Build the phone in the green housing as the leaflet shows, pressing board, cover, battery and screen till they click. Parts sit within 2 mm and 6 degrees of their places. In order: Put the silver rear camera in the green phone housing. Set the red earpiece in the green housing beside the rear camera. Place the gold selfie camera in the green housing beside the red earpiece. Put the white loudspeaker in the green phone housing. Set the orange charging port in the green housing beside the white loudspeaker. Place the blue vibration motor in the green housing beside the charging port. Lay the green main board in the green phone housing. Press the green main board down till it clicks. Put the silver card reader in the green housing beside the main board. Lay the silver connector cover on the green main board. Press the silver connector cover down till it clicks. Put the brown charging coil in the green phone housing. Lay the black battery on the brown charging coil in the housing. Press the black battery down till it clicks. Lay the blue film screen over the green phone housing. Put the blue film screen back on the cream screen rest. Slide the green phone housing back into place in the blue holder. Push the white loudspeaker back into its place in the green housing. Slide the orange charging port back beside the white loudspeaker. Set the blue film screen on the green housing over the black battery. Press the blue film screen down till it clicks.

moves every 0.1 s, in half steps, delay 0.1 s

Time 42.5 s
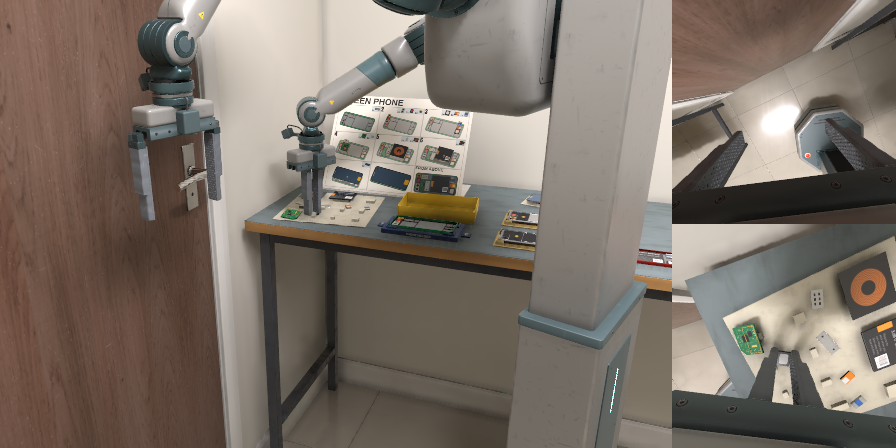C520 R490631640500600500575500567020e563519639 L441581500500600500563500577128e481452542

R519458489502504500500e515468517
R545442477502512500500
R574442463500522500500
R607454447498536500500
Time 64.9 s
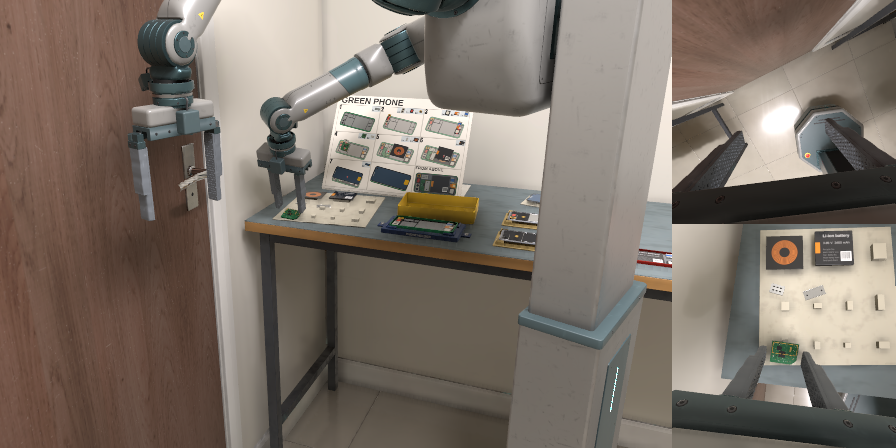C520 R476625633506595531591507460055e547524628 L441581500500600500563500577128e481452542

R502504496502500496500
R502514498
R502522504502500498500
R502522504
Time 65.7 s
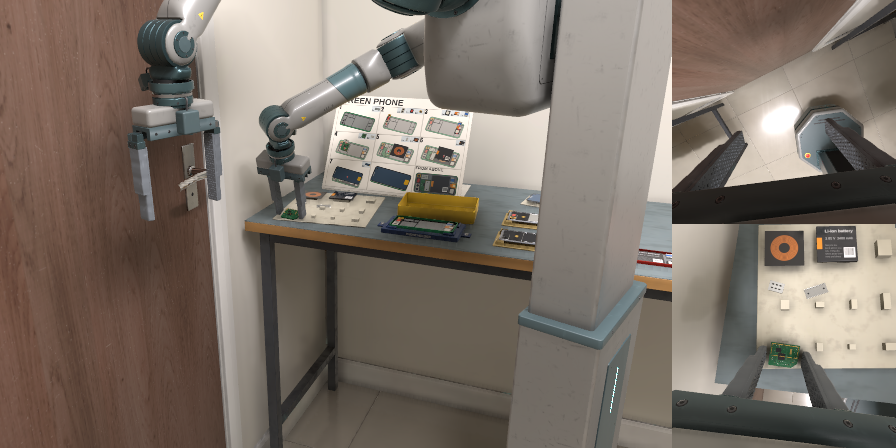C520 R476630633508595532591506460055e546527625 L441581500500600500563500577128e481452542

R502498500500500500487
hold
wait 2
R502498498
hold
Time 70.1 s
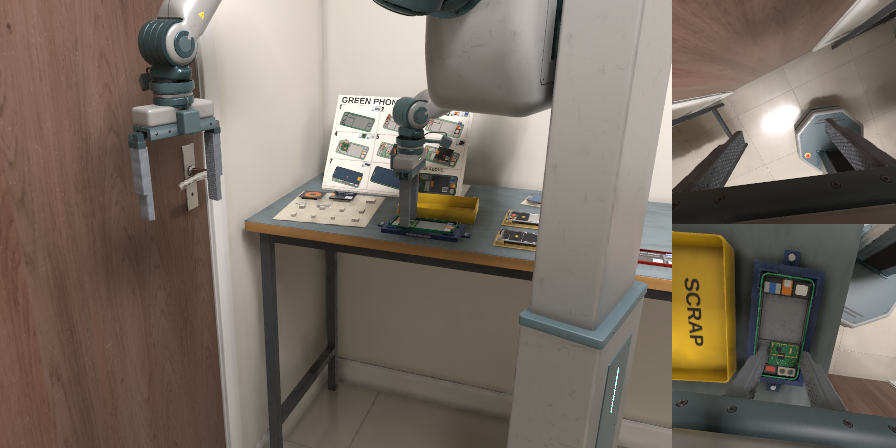C520 R550627611500600500463500407053e623530643 L441581500500600500563500577128e481452542

R502498498500500500477
hold
hold
hold
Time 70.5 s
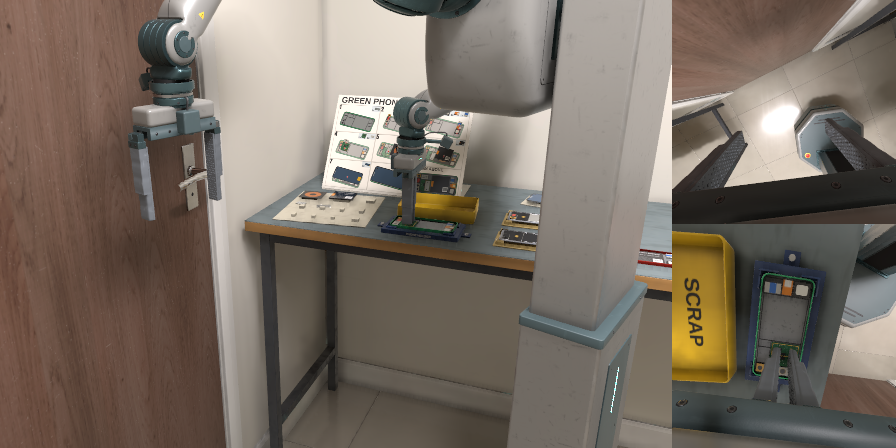C520 R550628611500600500463500407013e623529643 L441581500500600500563500577128e481452542

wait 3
R500500496
R500504496
hold
hold
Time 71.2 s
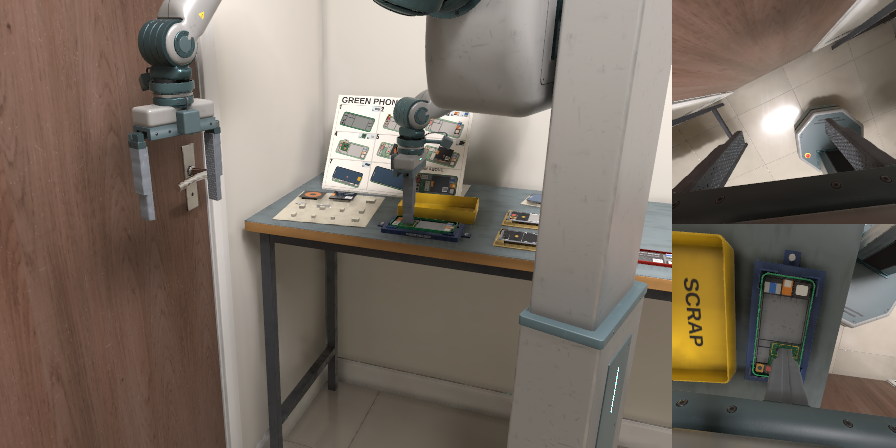C520 R550628611500600500463500407000e623530642 L441581500500600500563500577128e481452542

R500502498
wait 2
R500508498
R500514498
R500520498
R500526498
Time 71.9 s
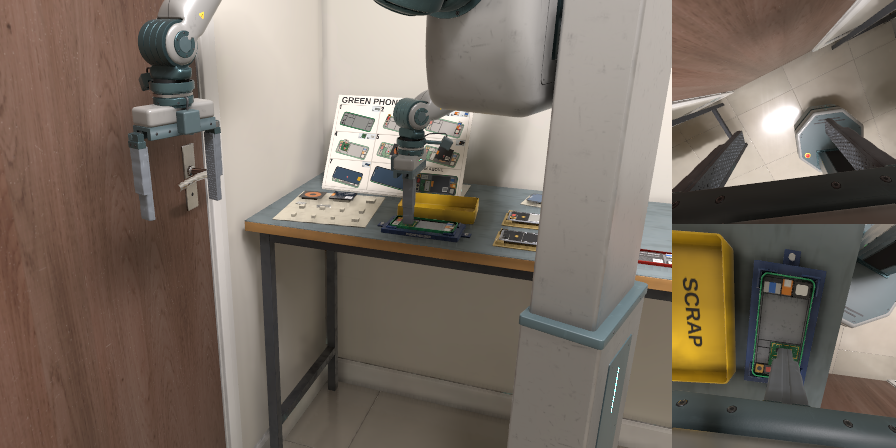C520 R550628611500600500463500407000e623530642 L441581500500600500563500577128e481452542

hold
hold
R500524498
hold
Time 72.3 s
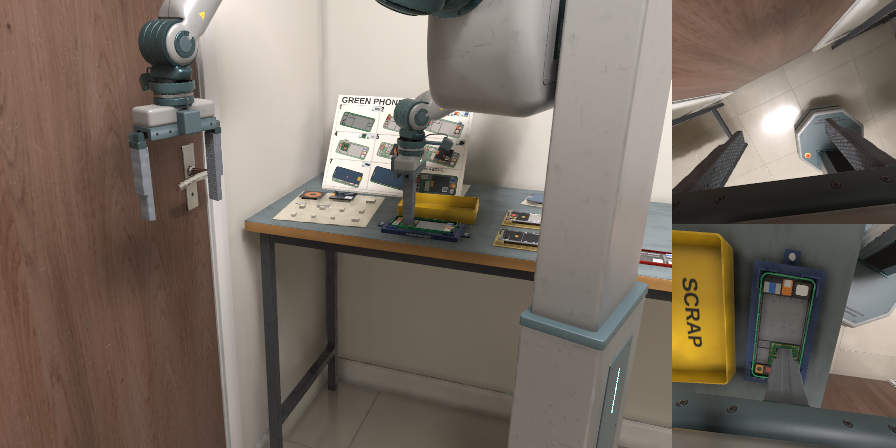C520 R550628611500600500463500407000e623530642 L441581499500600500563500577128e481452542

hold
R500500498
R496478500500498500520
R481462511500494500500
R460452527500484500528
R429456551500466500500e443474518
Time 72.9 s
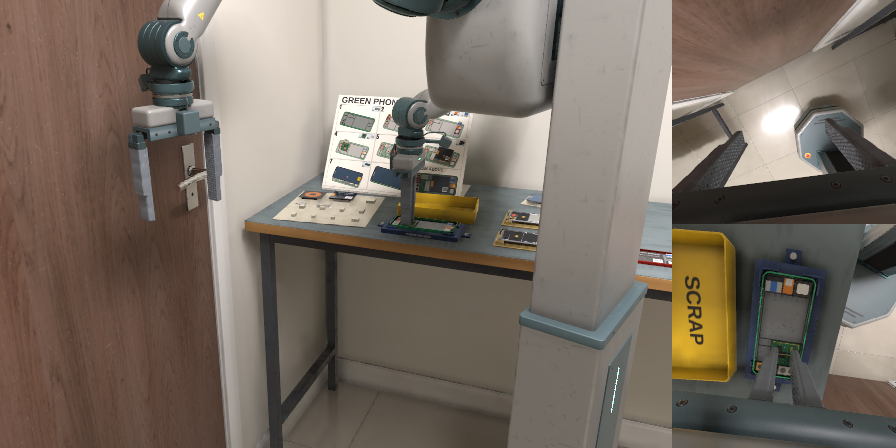C520 R550628612500600500463500407019e622529643 L441581500500600500563500577128e481452542

R402468570500448500500e419476519
R379480588500430500500e399478517
R370488597500420500500e388484511
R366494599500412502500e384486506
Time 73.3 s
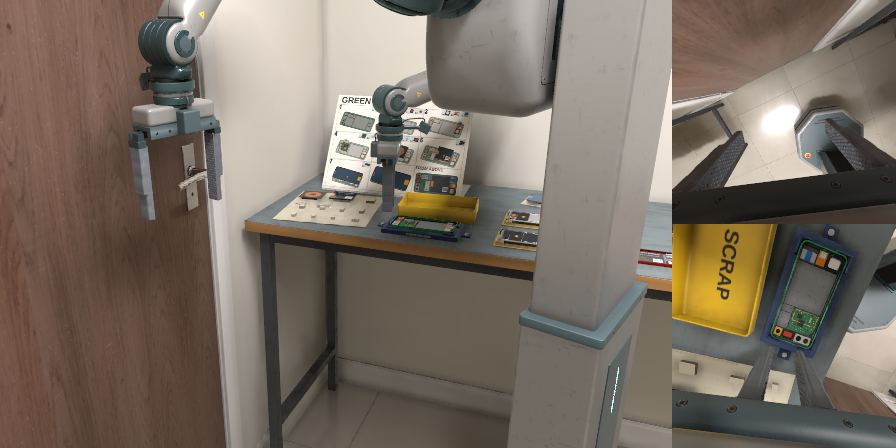C520 R536621622500600499487499401034e612526645 L441581499500600500563500577128e481452542

R366494599502410502500
R366494599502408502500
R368494599502410502500
R368496599502410502500
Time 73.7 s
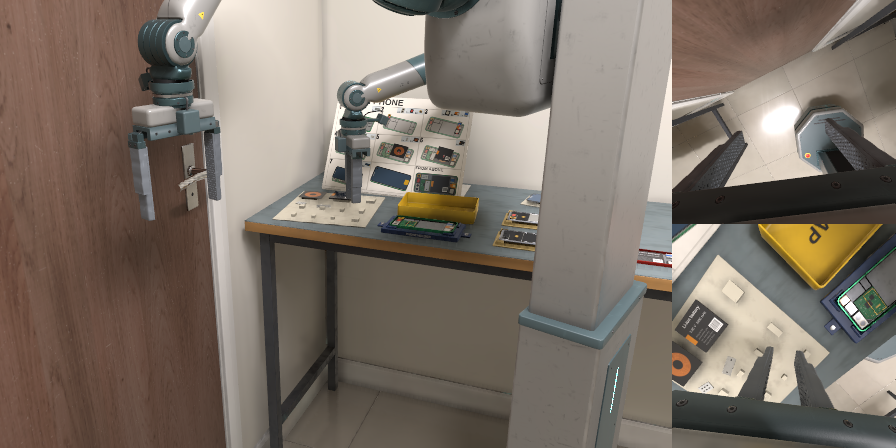C520 R517621636501600499529499404034e593524646 L441581500500600500563500577128e481452542

R370500597502414502500
R379506588502426502500
R393512577502442502500
R420524559502460502500
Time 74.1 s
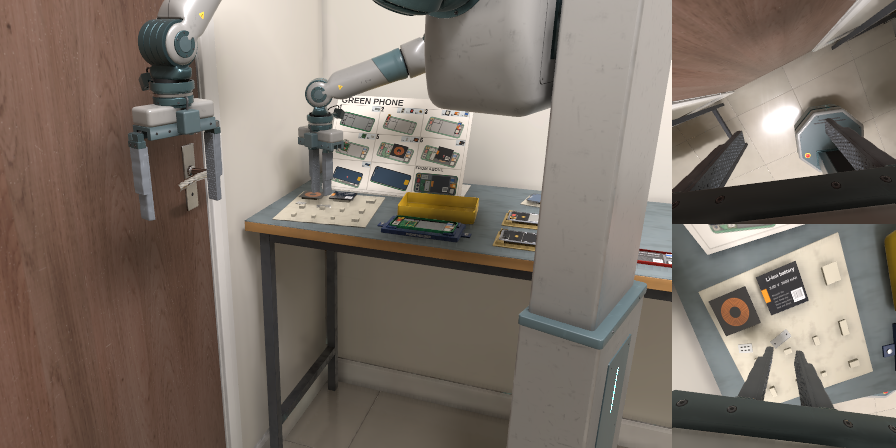C520 R493621654501600499574499433034e572523641 L441581500500600500563500577128e481452542

R443532542
R469530522504488502500
R487520509
hold
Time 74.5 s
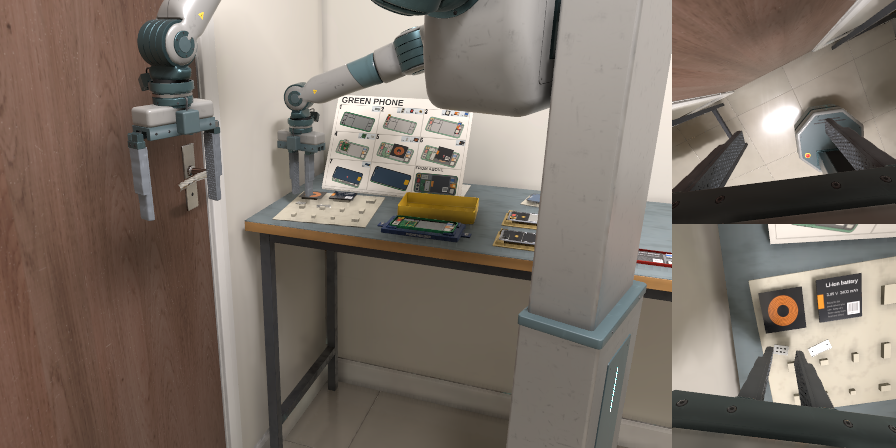C520 R482625662500600499584499446034e555526632 L441581500500600500563500577128e481452542

hold
R504500498500500500500
R502498496
hold
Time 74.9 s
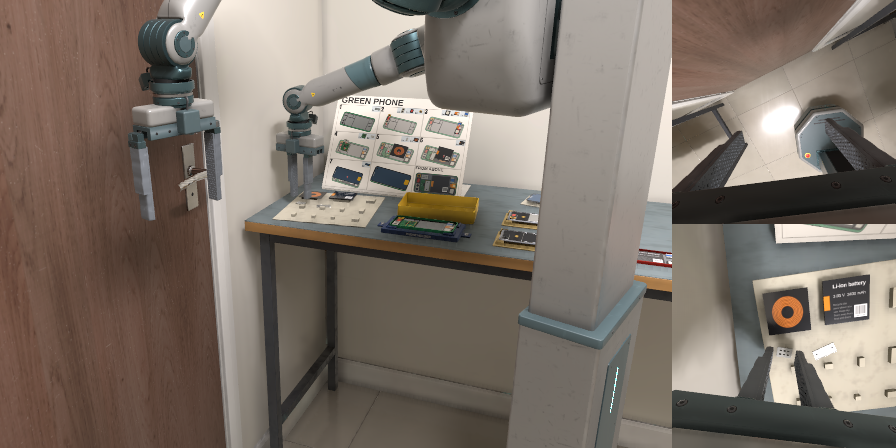C520 R481627663500600500585500447034e554527631 L441581500500600500563500577128e481452542

R502496496
hold
hold
R504508498
R502522496
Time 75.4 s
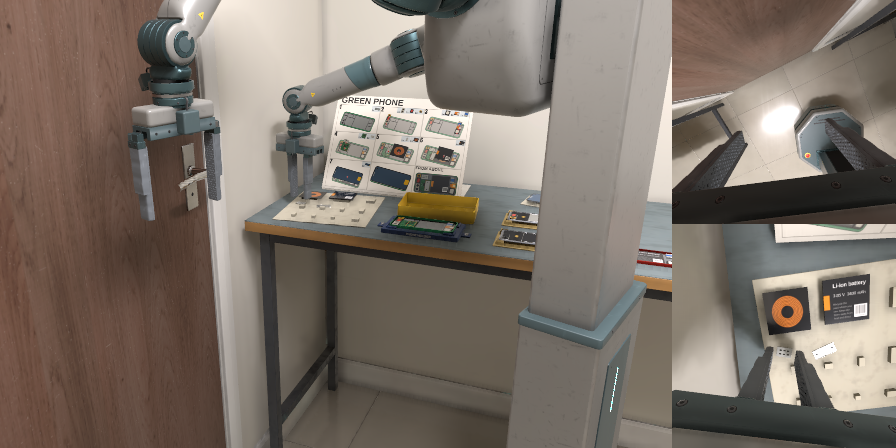C520 R481627663500600500585500447034e554527631 L441581500500600500563500577128e481452542

R502528496
R502522494
R502512496
hold
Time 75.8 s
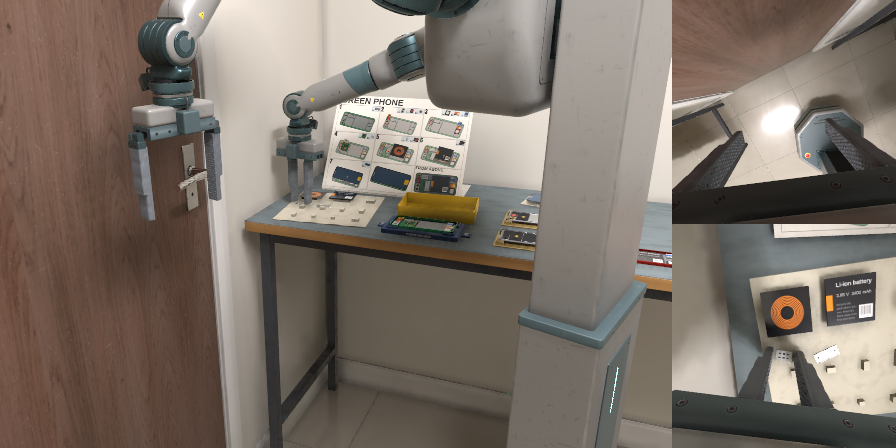C520 R481631663500600499585500447034e552529629 L441581500500600500563500577128e481452542

hold
hold
R502498498502502500488
hold
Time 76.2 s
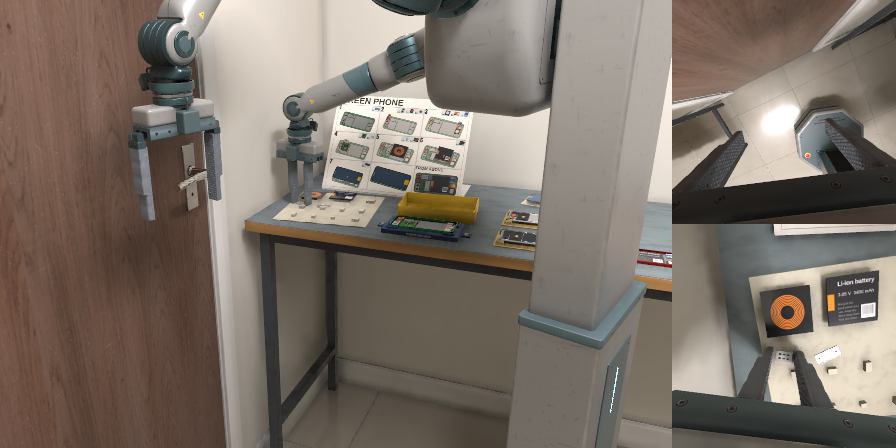C520 R481632662500600500585500447034e552530628 L441581500500600500563500577128e481452542

hold
R502496496500500500500
hold
hold
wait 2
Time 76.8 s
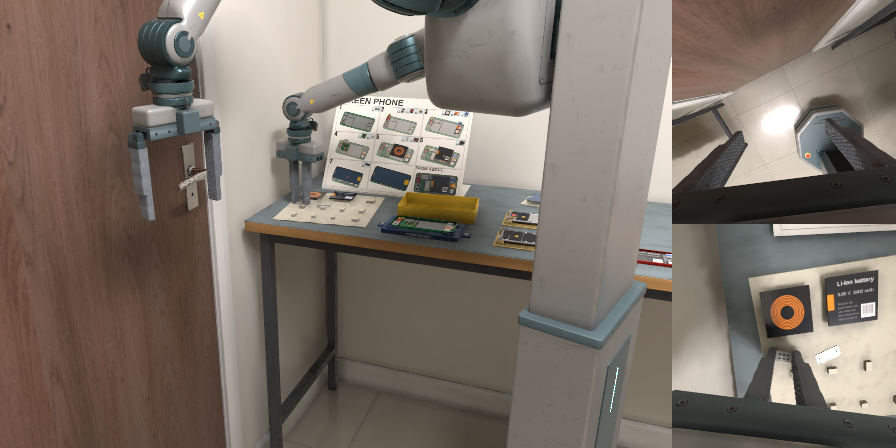C520 R481632663500600500585500447025e552529628 L441581500500600500563500577128e481452542

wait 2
R509474491
R519454485
R540442473500498500500
R563442458500496500500
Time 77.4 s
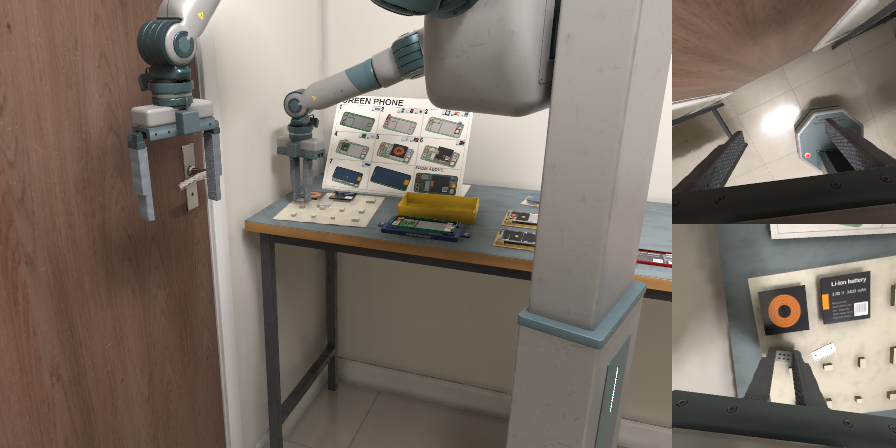C520 R482628662500600501585500447025e555528631 L441581500500600500563500577128e481452542

R594454442498494500500
R619468424498492500500
R639480413498490498500
R650490404498488498500
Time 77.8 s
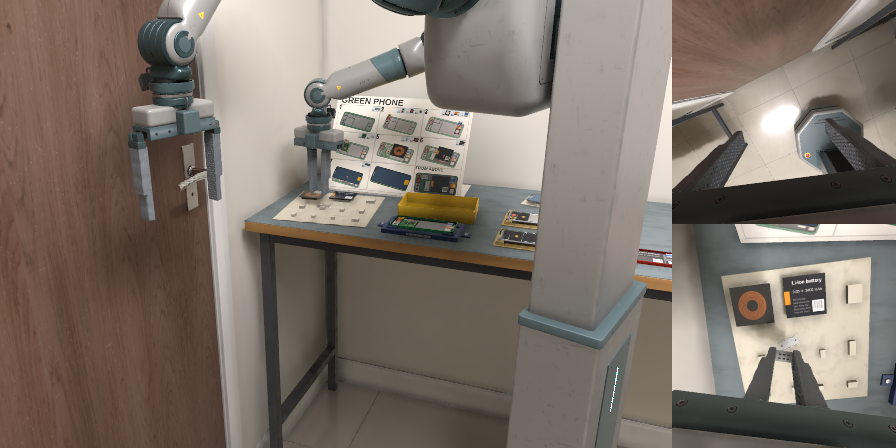C520 R497621653499600501587501450025e573523642 L441581500500600500563500577128e481452542

R654496402498488498500
R654498400498488498500
R652498402498486498500
R652500402498486498500e619486504
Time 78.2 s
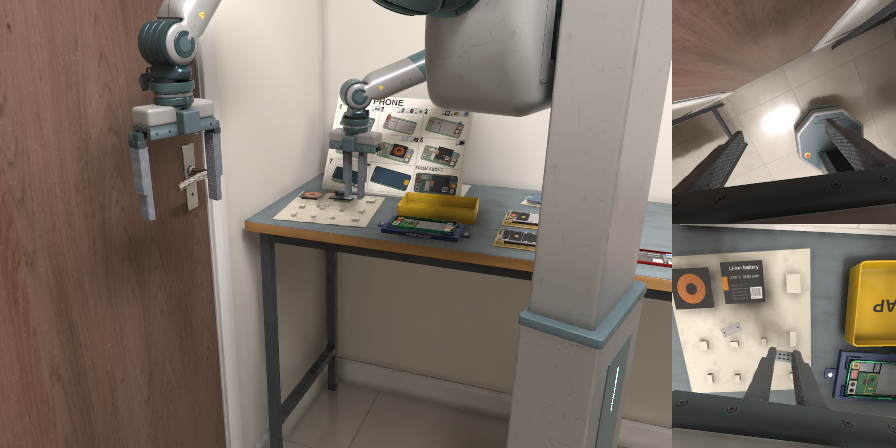C520 R521620638499600501590501456025e597520647 L441581500500600500563500577128e481452542

R646504406498488498500e610488499
R637510413498490498500e600494494
R611522427e576502491
R581534447e550510491
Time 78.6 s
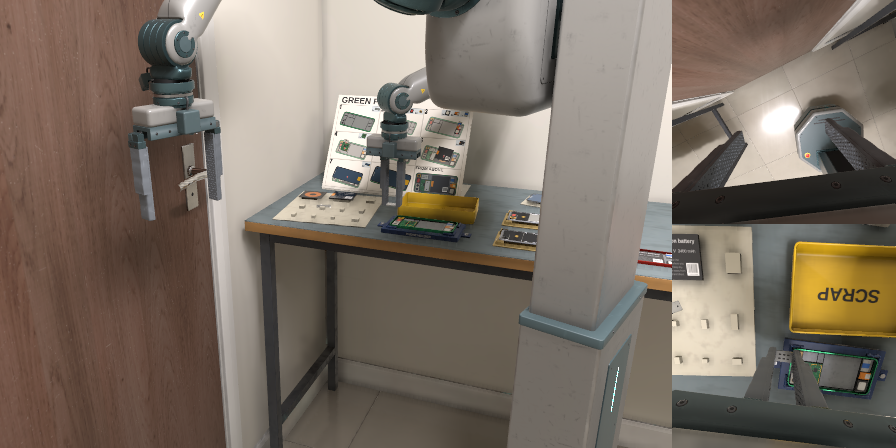C520 R544621625500600501592501462025e616519648 L441581500500600500563500577128e481452542

R548534467
hold
hold
R504502496
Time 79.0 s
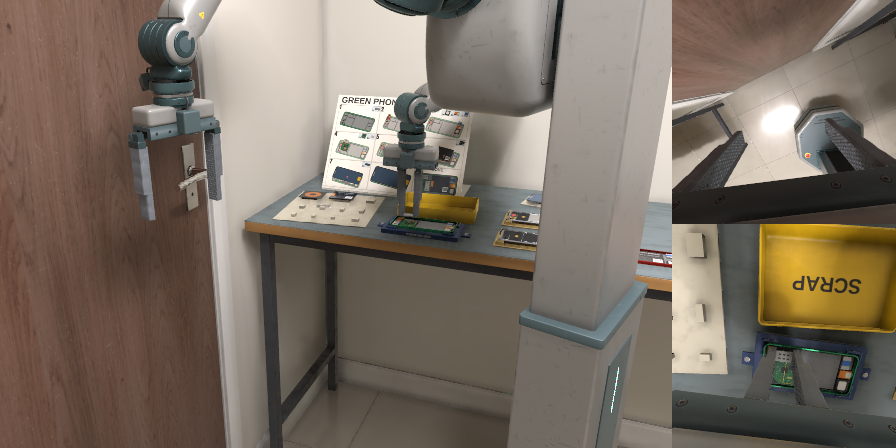C520 R552626620500600500593500463025e622520646 L441581500500600500563500577128e481452542

hold
hold
hold
hold
hold
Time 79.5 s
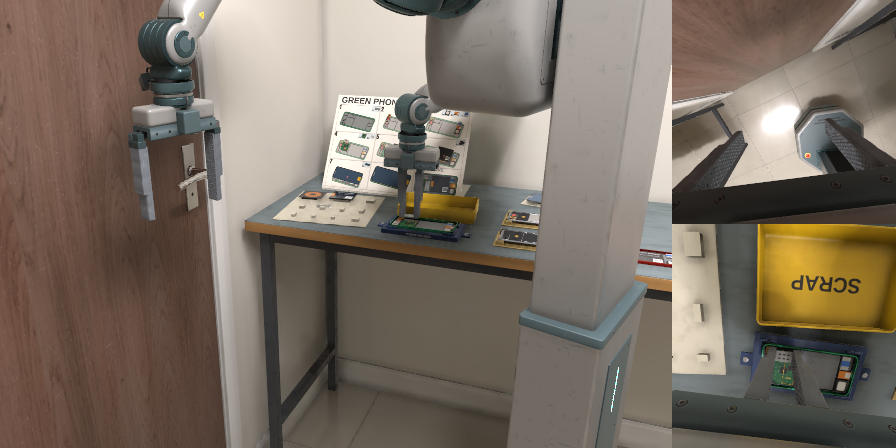C520 R552627619500600500593500463025e622520646 L441581500500600500563500577128e481452542

R500500498
hold
hold
R500498498
hold
hold
R500500498
R500502498
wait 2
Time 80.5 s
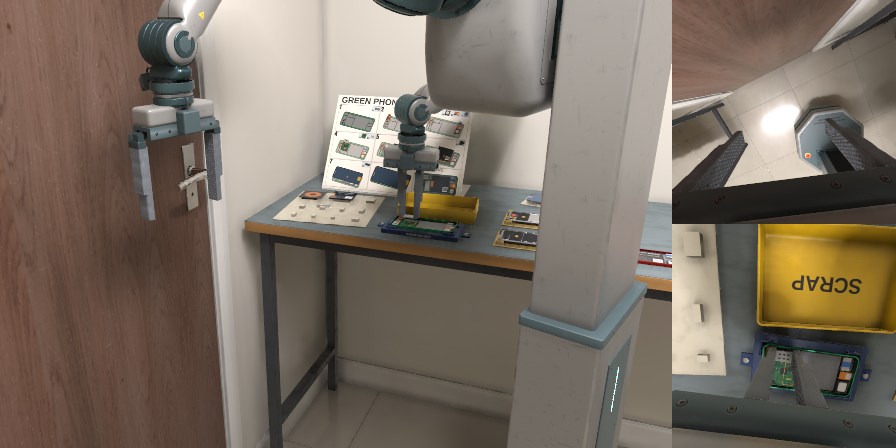C520 R552627620500600500593500463025e622521646 L441581500500600500563500577128e481452542

hold
hold
hold
R500496498
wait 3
R502498498500500502500
hold
hold
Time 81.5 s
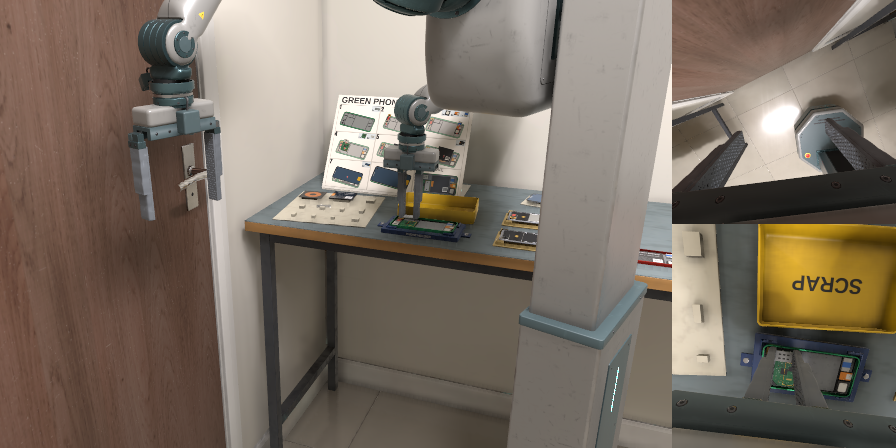C520 R552627620500600500593500463025e622521646 L441581500500600500563500577128e481452542

hold
hold
R500498496500500500510
R500498498500500500508
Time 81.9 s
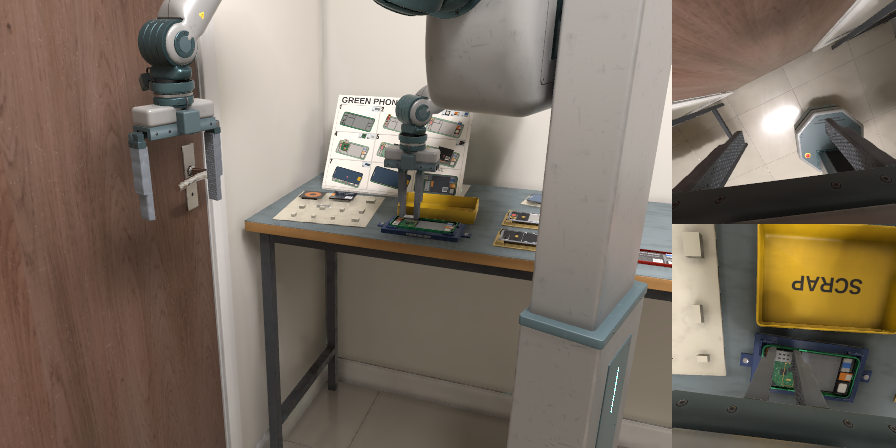C520 R552627620500600500593500463025e623520646 L441581500500600500563500577128e481452542

hold
hold
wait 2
R494480500500498500503
R483464509500498500512
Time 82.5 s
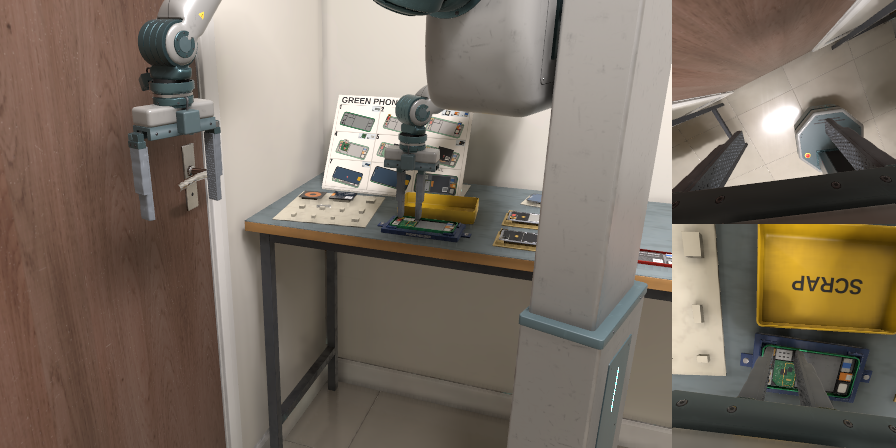C520 R552627620500600500593500463033e623520646 L441581500500600500563500577128e481452542

R456458527500492500500
R427464547502488500500
R396476567502478500500
R377486580500470500500e394494511
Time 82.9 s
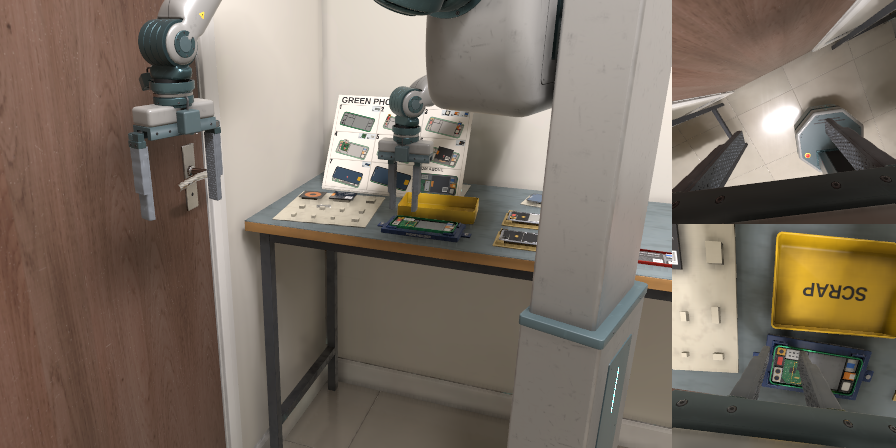C520 R546622624499600500594500466045e620518647 L441581500500600500563500577128e481452542

R365492587500464500500
R362494591500462500503
R361496589502462500500
R363498589502464500500
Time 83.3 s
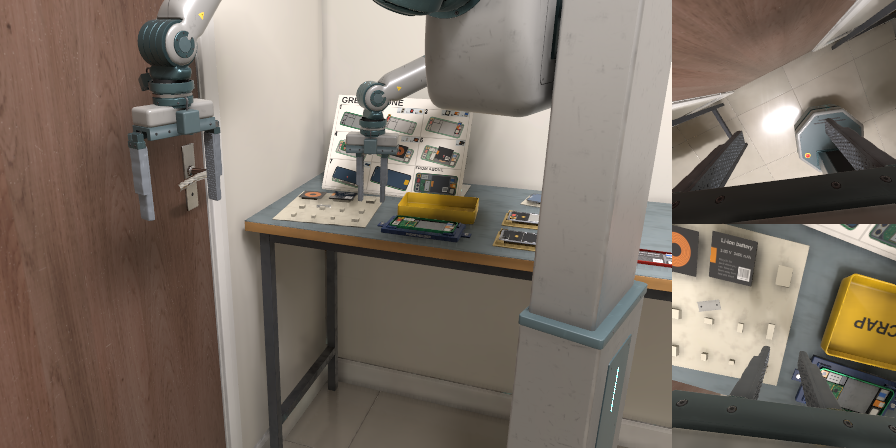C520 R526621637500600499599500483048e603518648 L441581500500600500563500577128e481452542

R373504582502468500500
R385512576502476502500
R413524556502484502500
R442534538
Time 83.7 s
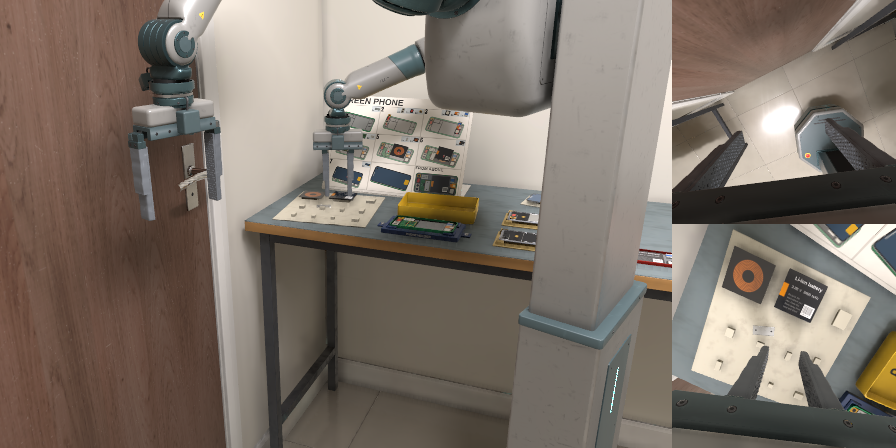C520 R505622651501600499600499501048e582520645 L441581500500600500563500577128e481452542

R471530518
hold
R496504502
hold
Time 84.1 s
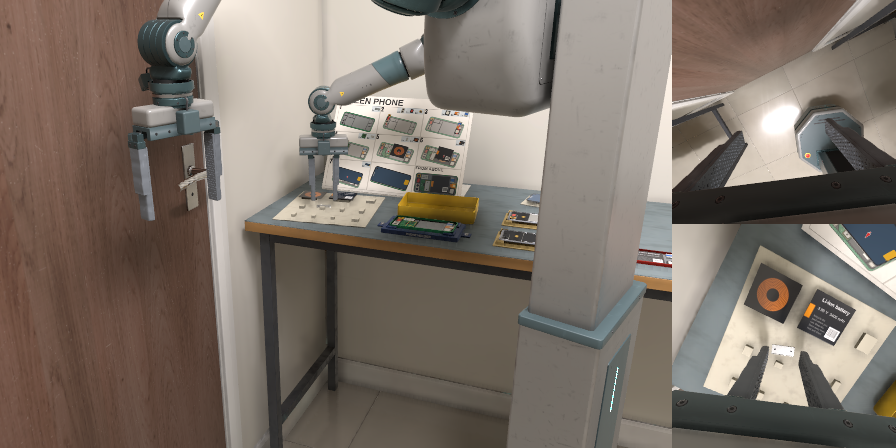C520 R497627656500600499600500505048e574523641 L441581500500600500563500577128e481452542

hold
hold
R500512496
R500524496
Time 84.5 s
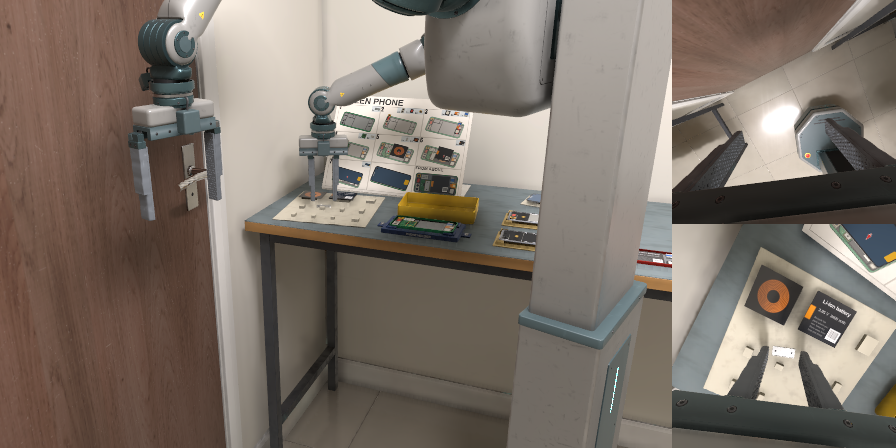C520 R497627656500600500600500505048e573523641 L441581500500600500563500577128e481452542

R500528496
R500522496
hold
hold
